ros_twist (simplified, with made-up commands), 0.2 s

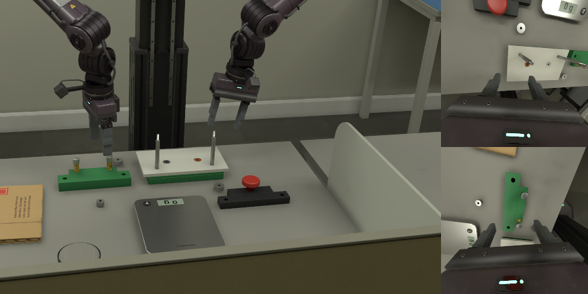R 397 -234 108, 1 3 -100, -98 -21 -1, 82. L 373 76 130, 0 -21 -98, 0 -98 21, 60. Base. Camera 1963 -413 917, -85 26 -46, 26 96 7

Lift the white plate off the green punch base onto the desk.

right_twist: {linear: {x: -0.028, y: 0.145, z: 0.053}, angular: {x: 0.23, y: -0.10, z: 1.79}}
right_gripper: {position: 0.060}
left_twist: {linear: {x: -0.001, y: -0.002, z: 0.001}, angular: {x: 0.00, y: 0.00, z: 0.00}}
left_gripper: {position: 0.060}
cmd_vel: {linear: {x: 0.000, y: 0.000}, angular: {z: 0.00}}
